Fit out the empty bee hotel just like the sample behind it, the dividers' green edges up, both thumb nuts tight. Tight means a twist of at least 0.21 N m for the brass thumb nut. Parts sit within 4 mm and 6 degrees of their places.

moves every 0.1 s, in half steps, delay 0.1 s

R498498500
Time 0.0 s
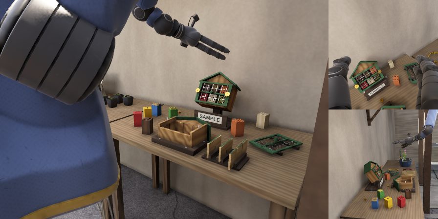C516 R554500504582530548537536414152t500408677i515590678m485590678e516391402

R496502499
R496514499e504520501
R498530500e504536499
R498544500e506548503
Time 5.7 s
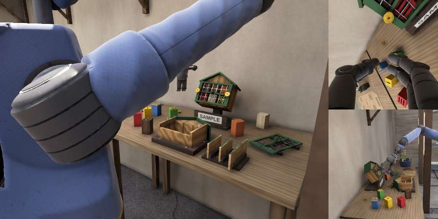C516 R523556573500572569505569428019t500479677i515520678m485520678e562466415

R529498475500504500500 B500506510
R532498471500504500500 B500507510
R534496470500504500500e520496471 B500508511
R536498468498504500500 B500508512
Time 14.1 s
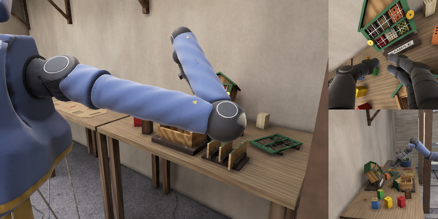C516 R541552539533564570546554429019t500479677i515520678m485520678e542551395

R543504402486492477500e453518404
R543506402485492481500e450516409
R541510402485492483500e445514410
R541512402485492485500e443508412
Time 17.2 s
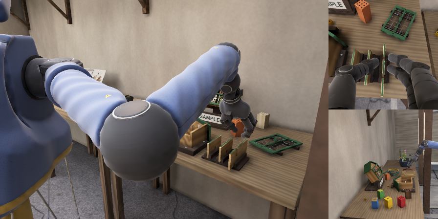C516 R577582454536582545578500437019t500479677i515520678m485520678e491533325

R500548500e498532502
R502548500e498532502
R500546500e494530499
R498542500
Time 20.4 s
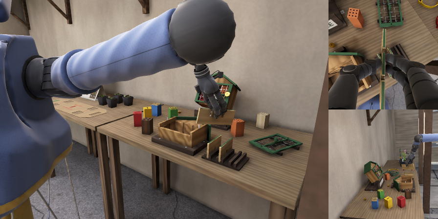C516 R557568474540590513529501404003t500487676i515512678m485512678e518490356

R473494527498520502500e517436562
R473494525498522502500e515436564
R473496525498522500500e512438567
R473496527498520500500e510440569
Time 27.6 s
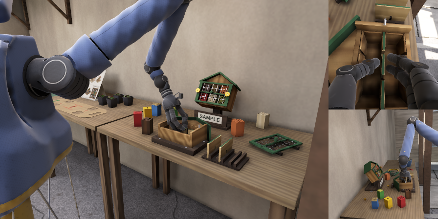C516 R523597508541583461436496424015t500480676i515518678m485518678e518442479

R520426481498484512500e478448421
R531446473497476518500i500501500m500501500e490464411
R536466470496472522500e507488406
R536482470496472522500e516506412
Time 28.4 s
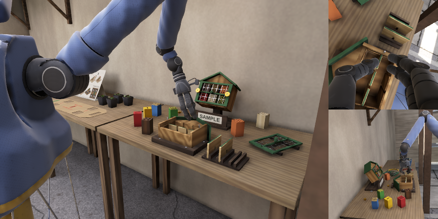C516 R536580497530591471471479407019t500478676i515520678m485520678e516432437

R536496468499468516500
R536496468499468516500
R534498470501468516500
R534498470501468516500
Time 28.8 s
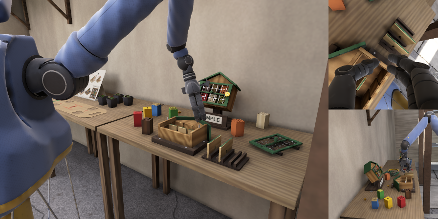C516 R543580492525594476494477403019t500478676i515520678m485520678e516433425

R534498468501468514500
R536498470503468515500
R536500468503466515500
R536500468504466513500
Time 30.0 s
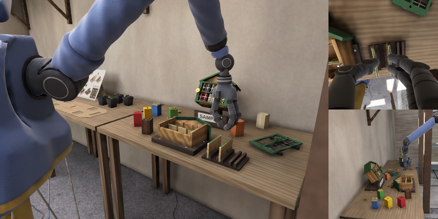C516 R567583473504600496568494427019t500478676i515520678m485520678e511436398

R519532483505482505500
R508536491502492500500
R498524498
R496506499500500500500
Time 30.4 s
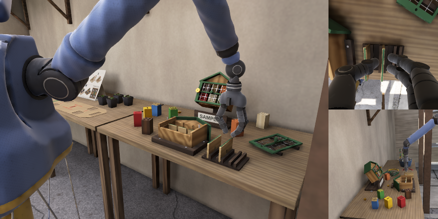C516 R572590469500600500578500437019t500478676i515520678m485520678e513440396

hold
hold
hold
hold
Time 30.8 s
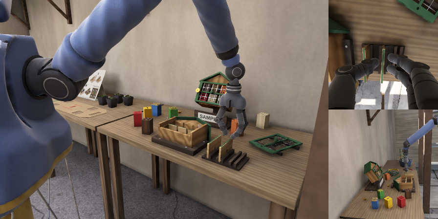C516 R572591469500600500578500437019t500478676i515520678m485520678e514441397

R498498500
R498498502
hold
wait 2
R496514497
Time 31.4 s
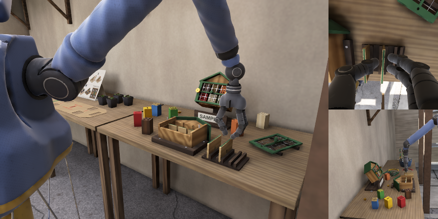C516 R572591469500600500578500437019t500478676i515520678m485520678e514441397

R497530495
R498534498
R498528500t500503500i500495500m500495500
R496516497t500504500i500494500
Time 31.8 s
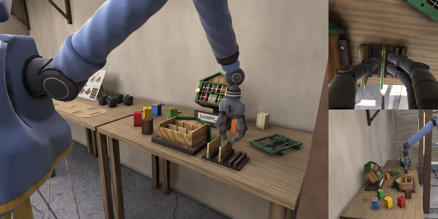C516 R572597469500600500578500437019t500479676i515520678m485520678e517443397

R496506497500498498500i500494500m500495500
Rt500504501i500494500m500494500
Rt500504501i500494500m500495500
Rt500505500i500494500m500494500
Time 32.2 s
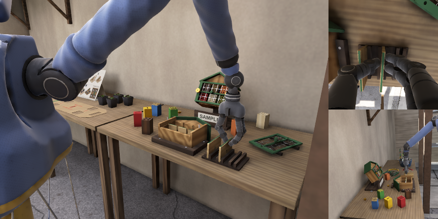C516 R571599469500600500578500438007t500483677i515513679m485513678e518445398

R498498500t500501499i500499499m500494499
Rt500510496i500493497m500493497
Rt500519491i500486493m500488494
R498494500t500526487i500481491m500483491
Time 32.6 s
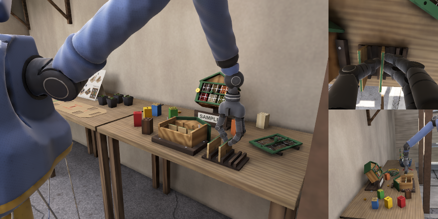C516 R572599469500600500578500438003t500485677i515511678m485510678e518445398

R498470500t500524488
R498442500i500481491m500482491
R494420501
R489410506
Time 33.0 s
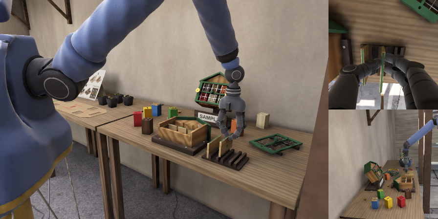C516 R571589469501600500578499438002t500486676i515510678m485510678e512439396

R478412518e472470497
R465422534
R448446551
R433464565e503496517
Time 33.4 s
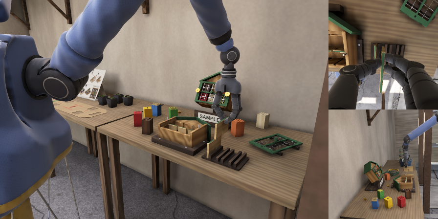C516 R566574474501600500578499438002t500486676i515510678m485510678e507433395

R426478572500500500500e528528503
R426486572e535534507
R428490570500500500500e530520526
R426490572
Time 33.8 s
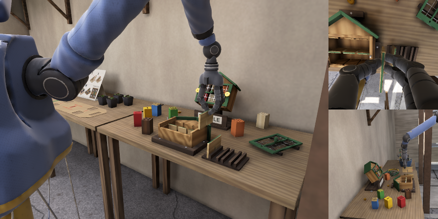C516 R551570490502600500578499438002t500486676i515510678m485510678e509435397

R421490573
R424494571500500500500
R426498572
R428502568
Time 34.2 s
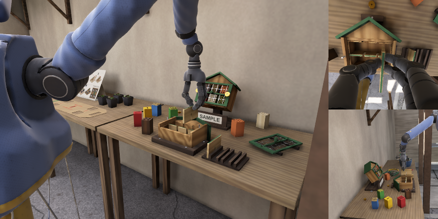C516 R535569506503600499578497438002t500486676i515510678m485510678e513435406

R438516558
R451532544
R471540523
R488538508
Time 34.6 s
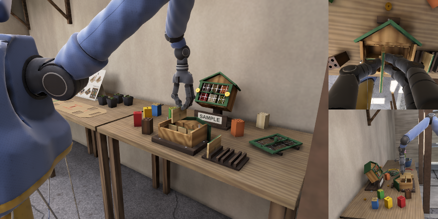C516 R523575517502600499578497438002t500486676i515510678m485510678e519438419

R496522499500500500500
hold
hold
hold
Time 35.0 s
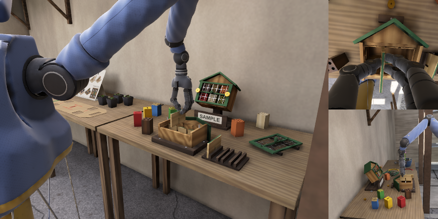C516 R522579518502600499578497438002t500486676i515510678m485510678e522441422

hold
R498496498
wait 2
R496502497502498500500
R494506497
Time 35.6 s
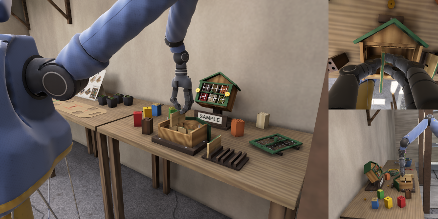C516 R522579518502600499578497438002t500486676i515510678m485510678e522441421

R496508497
R496510497
R496514497
R498522498
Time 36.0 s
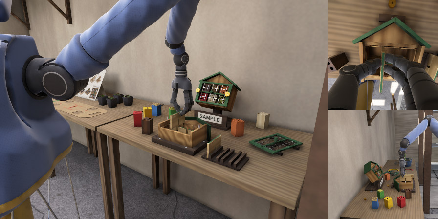C516 R522582518502600499579498438002t500486676i515510678m485510678e523443421

R498534500
R498546500
R498552498
R496550497
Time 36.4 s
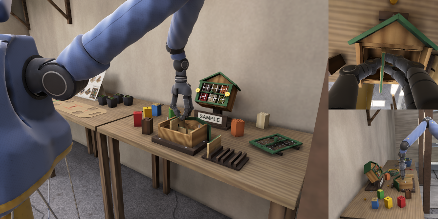C516 R522589518502600499579498438002t500486676i515510678m485510678e526447424

R496538497
R498526498
R498510498
R498502498
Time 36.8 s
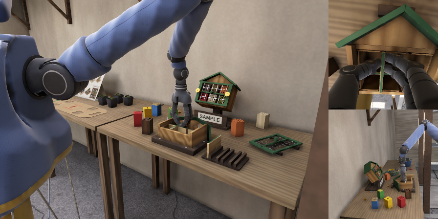C516 R522598518502600499579498438002t500486676i515510678m485510678e531453427

hold
hold
R498498498t500518492i500486494m500486494
R498500498t500506498i500495498m500495498
Rt500499500i500501500m500501500
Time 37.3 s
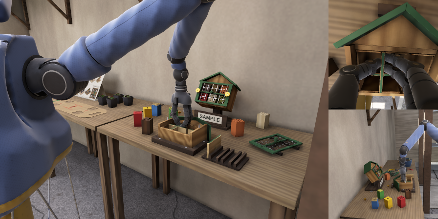C516 R522599518502600499579498438002t500486676i515510678m485510678e531453427

R498500500t500498500i500502500m500502500
R498500500t500497500i500503500m500503500
R498494500t500497500i500504500m500504500
R498468498t500495500i500506500m500507500
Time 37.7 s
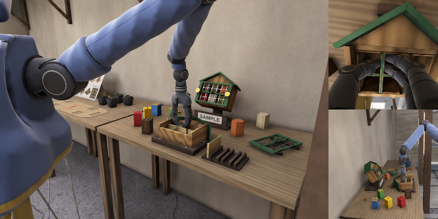C516 R522600518502600499579498438007t500483677i515513678m485513678e531454427

R497440495t500497500m500505500
R501420482503500496500i500504500m500504500e461448460
R506416467504500491500e452444442
R515434440507500483500i500502500e448454419
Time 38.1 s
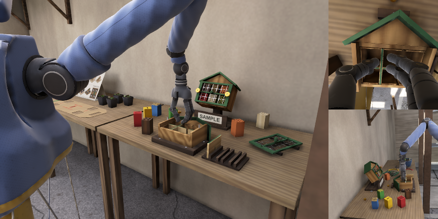C516 R522589516503600500579498438017t500479677i515518678m485518678e526446422

R524462417510500479500m500501500e447468403
R536484405510500479500
R546496405508500481500
R559502415503502493500
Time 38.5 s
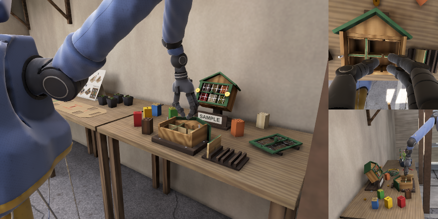C516 R528580500517598507578491438018t500479677i515520678m485520678e513438401

R572504428498502502500
R588506443494500513500
R596508455490500522500
R592516464489502524500
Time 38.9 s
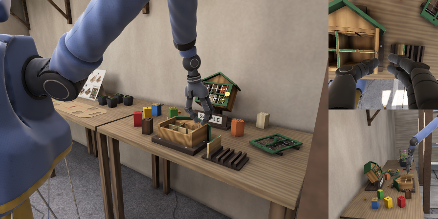C516 R547582483514599506578493438019t500479677i515520678m485520678e509439389

R578526472490502521500
R548534483492500513500
R518538493
R500526498
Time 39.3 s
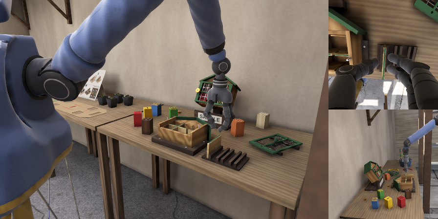C516 R561588478500600500578500437019t500479677i515520678m485520678e514443394

hold
R496496499
hold
hold
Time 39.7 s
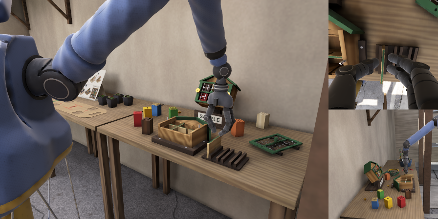C516 R561591478500600500578500438019t500479677i515520678m485520678e516444395

hold
hold
R498496502
hold
R498498500
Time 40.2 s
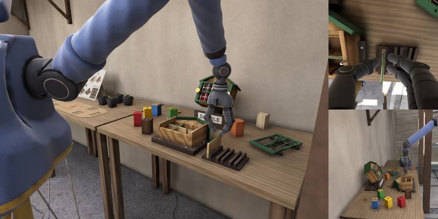C516 R561591478500600500578499438019t500479677i515520678m485520678e516444395

hold
hold
R496514497
R497530495502500500500
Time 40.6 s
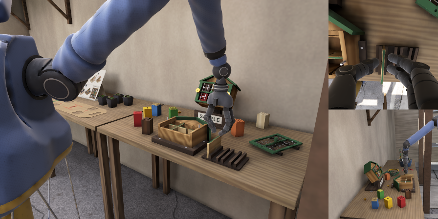C516 R561592478501600500578499437019t500479677i515520678m485520678e516444395

R497534495
R499526496t500505500i500495500m500496500
R496516499500500500500t500506500m500495500
R496506499t500506500i500494500m500495500
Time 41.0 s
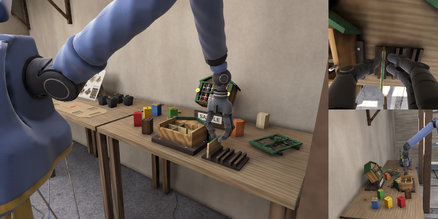C516 R561599478500600501578500438014t500481677i515518678m485518678e519448396

Rt500506500i500494500m500495500
Rt500506500i500494500m500495500
Rt500501500i500499500m500495500
Rt500509496i500493497m500494497
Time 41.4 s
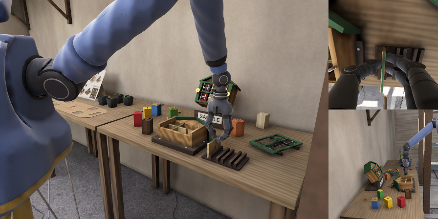C516 R561599478500600500578500437005t500486678i515513679m485514679e520448396

Rt500518491i500486494m500487494
Rt500525486i500481491m500483491
R498492500t500523487
R498466500t500523488i500481491m500482492
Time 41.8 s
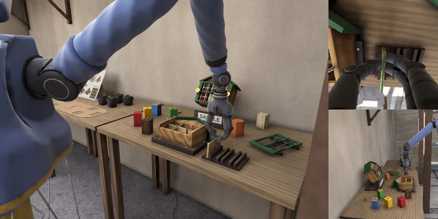C516 R561599478500600500578500437002t500488676i515512678m485513678e520448396

R496436499
R494412501
R490402508
R477406526
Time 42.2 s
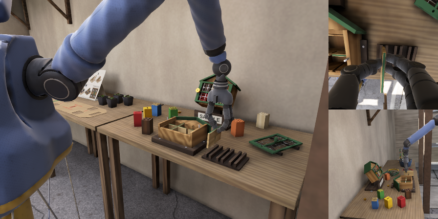C516 R560585478500600500578500437002t500488676i515512678m485513678e514442394

R459420545498500500500
R443444565
R430468579498500500500
R426486582
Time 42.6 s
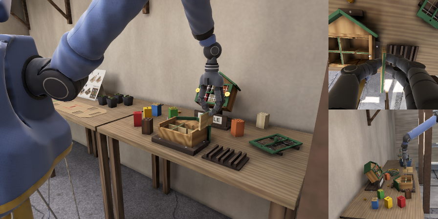C516 R551571489501600499578499437002t500488676i515512678m485513678e509434397

R426494582500500498500
R433510573500500498500
R445528557
R467540535500500500500
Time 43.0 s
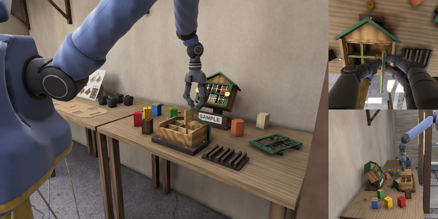C516 R536572506503600498578497437002t500488676i515512678m485513678e513435408

R486542512
R496524499
R496506497
hold
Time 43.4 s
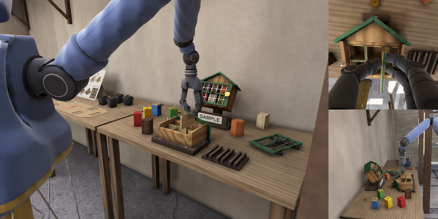C516 R534579509503600498578497437002t500488676i515512678m485513678e519439414

hold
R498502500
R496508499498500498500
R496510499
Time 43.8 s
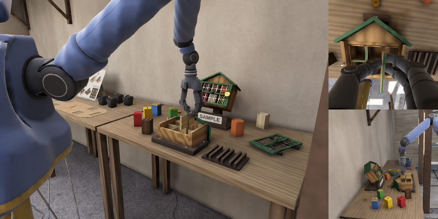C516 R533580509503600498578497437002t500488676i515512678m485513678e519439414

R496510499
R496514497
R498520498
R498534498
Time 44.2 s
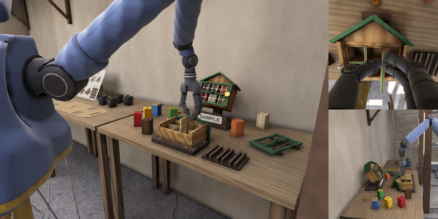C516 R533583509504600498578496437002t500488676i515512678m485513678e520441416

R498546498
R498552498
R496550499
R496540499
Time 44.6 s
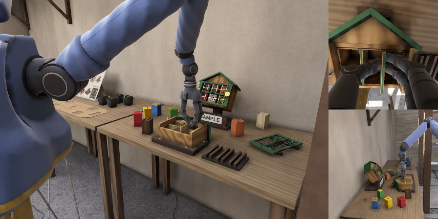C516 R533594509503600497578496437002t500488676i515512678m485513678e525446419

R496526497
R498510498
hold
hold
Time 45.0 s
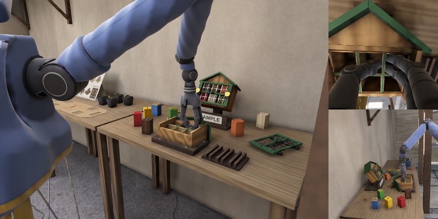C516 R533599509504600498578496437002t500488676i515512678m485513678e528450421

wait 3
R498500498t500512495i500490496m500490496
R498502498t500501500i500499500m500499500
Rt500499500i500501500m500501500
Rt500497500i500503500m500503500
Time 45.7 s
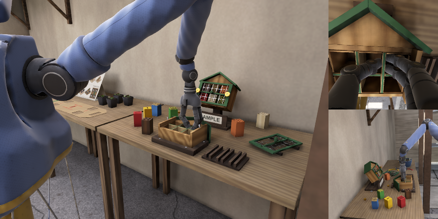C516 R533600509504600498578496437003t500487676i515513678m485513678e528451421

Rt500497499i500503499m500504499
R496494499t500494500i500505500m500505500
R496468499t500495500i500504500m500503500
R496438501t500495500i500504500m500503500
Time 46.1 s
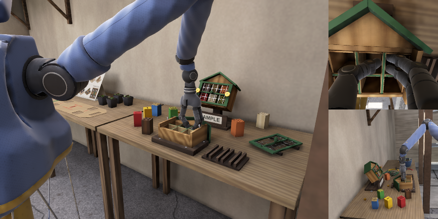C516 R533599509504600498578496437013t500482676i515518678m485518678e527449420

R490418510505504497500t500489500i500511500m500510500
R483416525509510494500t500481500i500518500m500518500
R477436545516518491500t500481500i500518500m500519500
R473464558520524490500t500488500
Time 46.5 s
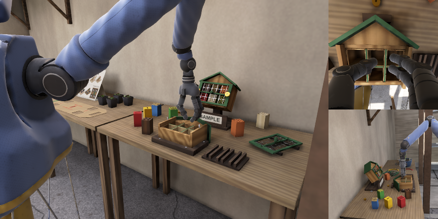C516 R532585512506600501576496435034t500471677i515528678m485527678e522443416

R468486563524526490500i500506500m500506500
R466496565527524489500
R464498564527524489500
R466498565526524491500
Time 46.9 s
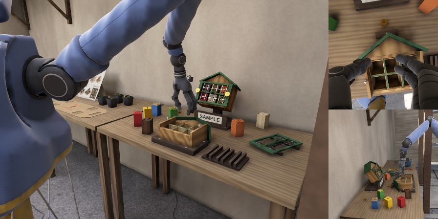C516 R525580528517597518560504420058t500459677i515540678m485539678e525447418

R465498567528524493500
R465498569530526493500
R462500572529526497500
R459500576527526499500e528536566
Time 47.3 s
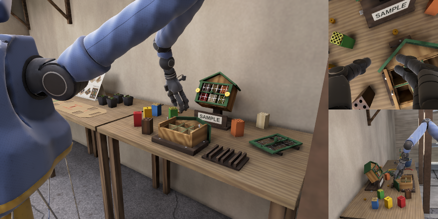C516 R519580541526592530546516413058t500459677i515540678m485539678e529451425

R462498574522524502500e523532571
R467498569517524505500e510514575
R469498566515522507500e496496575
R467498567513522508500
